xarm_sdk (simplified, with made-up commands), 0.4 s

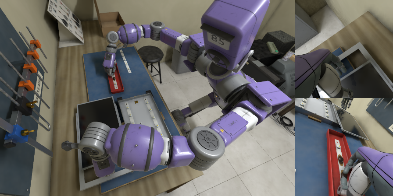R 569 -385 18, 0 2 -100, 55 84 2, 3, tips 17 33 107, 18 58 108, 6 44 66, -10 42 59. L 710 140 71, 5 -55 -84, -3 -84 55, 44, tips 15 -17 124, 21 -76 125, 4 -76 125, -12 -77 121. Base. Camera 620 340 660, -24 -57 -78, -94 34 4
right.set_servo_cartesian([568.6, -385.0, 18.0, 178.9, -0.6, 146.7])
right.set_gripper_position(30)
right.move_thumb(17.5, 33.0, 106.6)
right.move_index(18.5, 58.4, 108.1)
right.move_middle(6.2, 44.5, 66.0)
right.move_ring(-10.3, 42.3, 58.7)
left.set_servo_cartesian([709.8, 140.4, 71.5, 146.9, -3.2, -0.2])
left.set_gripper_position(389)
left.move_thumb(14.9, -17.1, 124.4)
left.move_index(20.7, -76.1, 125.3)
left.move_middle(4.0, -75.9, 125.3)
left.move_ring(-12.5, -76.8, 121.4)
base.move(0.0, 0.0, 0.0)

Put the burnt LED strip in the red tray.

right.set_servo_cartesian([568.6, -385.0, 18.2, 178.9, -0.6, 146.7])
right.set_gripper_position(70)
right.move_thumb(17.9, 29.6, 106.7)
right.move_index(18.4, 61.8, 108.4)
right.move_middle(6.2, 44.5, 65.9)
right.move_ring(-10.3, 42.3, 58.6)
left.move_thumb(14.9, -16.6, 124.8)
left.move_index(20.7, -75.5, 125.3)
left.move_middle(4.1, -76.3, 124.9)
left.move_ring(-12.4, -76.6, 122.0)
